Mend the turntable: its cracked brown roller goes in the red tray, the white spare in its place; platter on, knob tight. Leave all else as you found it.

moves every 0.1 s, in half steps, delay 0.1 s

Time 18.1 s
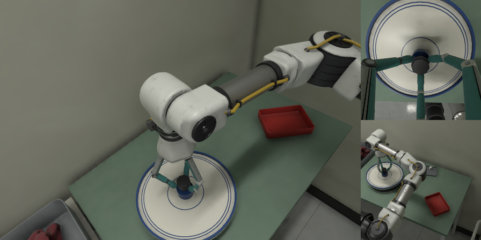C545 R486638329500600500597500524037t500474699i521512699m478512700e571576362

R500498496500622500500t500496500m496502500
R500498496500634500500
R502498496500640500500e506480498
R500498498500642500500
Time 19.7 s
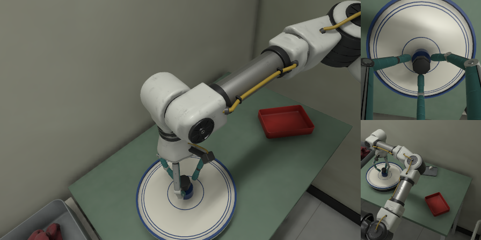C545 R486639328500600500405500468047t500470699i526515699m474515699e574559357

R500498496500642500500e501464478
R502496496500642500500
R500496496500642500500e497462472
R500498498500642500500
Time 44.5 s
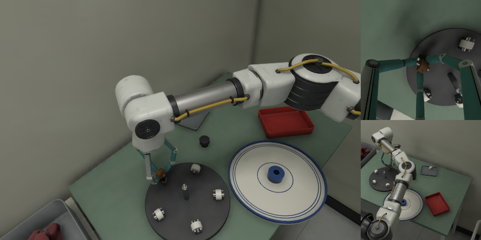C545 R468648344500600500580500440024t500484697i518508699m482508698e560581352

R608486550500506500500e596488592
R622494557500506500500e610494596
R628498559500508498500e615496588
R628500559500508498500
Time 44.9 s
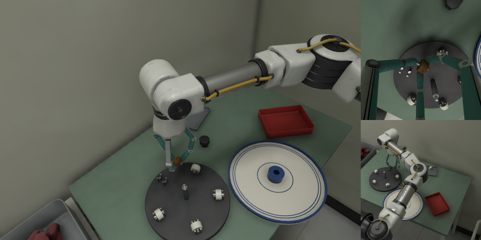C545 R483645352499600500578501437024t500484697i518508699m482508698e575578366

R628500557500508498500
R628500557500506498500
R628500557500506498500e622506553
R628502559500508498500e624506545
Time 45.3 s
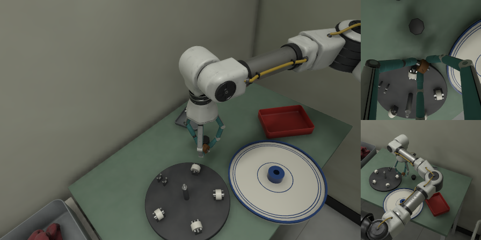C545 R504645362499600500575501434024t500484697i518508699m482508698e595579379

R628502559500508498500e630510539
R628502559500508498500e629512531
R628502559500506498500m513497496e629510523
R628502559500506498500
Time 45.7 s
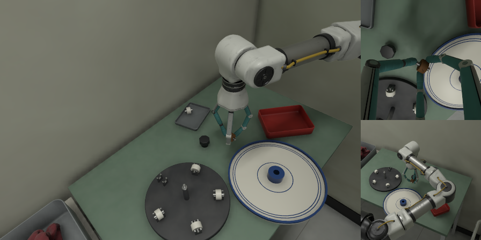C545 R526646372499600500572501430024t500484697i518508699m482508698e617580386

R628504559500508498500i487496496
R628504559500508498500m513496496
R628504559500508500500
R628502559500508500500e626520487
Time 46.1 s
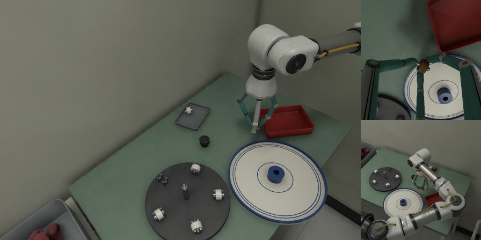C545 R547647383500600500569500428024t500484697i518508699m482509698e639582388

R624502557e619514479
R614502552500506498500
R594510540500506498500
R565522527
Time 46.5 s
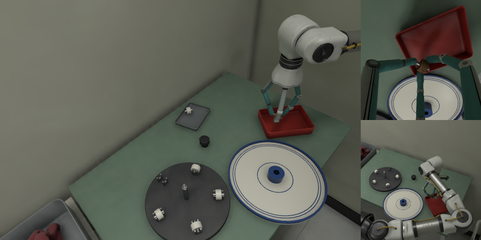C545 R568647393499600500566500425024t500484697i518508699m482509698e659585385

R535526515
R514516505
Ri486497496
hold
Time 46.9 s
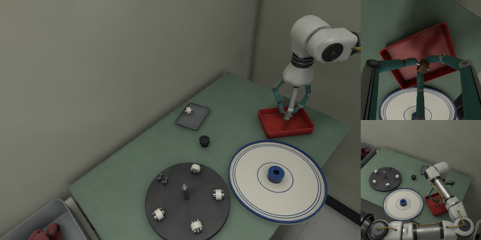C545 R576651397500600500565500424024t500484697i518508699m482509698e667587383

hold
R500512496
R500524496
R500538496
